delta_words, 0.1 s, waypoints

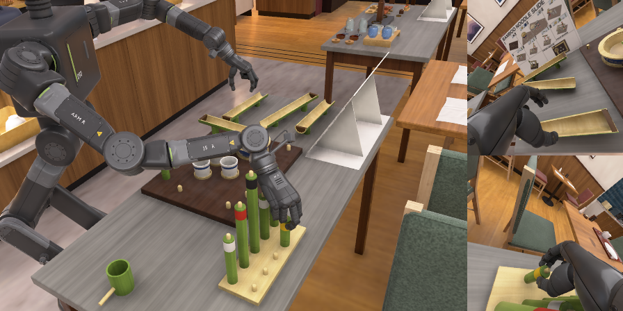R 87 701 778, 0 100 0, 57 1 -82, 19, tips 15 30 124, 24 63 126, 6 65 125, -10 40 64, -21 39 58. L -6 663 1533, 0 100 0, -97 0 23, 60, tips 15 -9 125, 23 -84 125, 7 -85 126, -10 -40 66, -21 -39 59. Base. Camera 801, -3 54 84, 100 6 0

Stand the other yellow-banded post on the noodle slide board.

R up 1 close 15t501513496i499494498m500495499r500500497l501501498 L left 1 away 1 close 1t500500500i500500500m500500500r500500499l500500500 B500500500
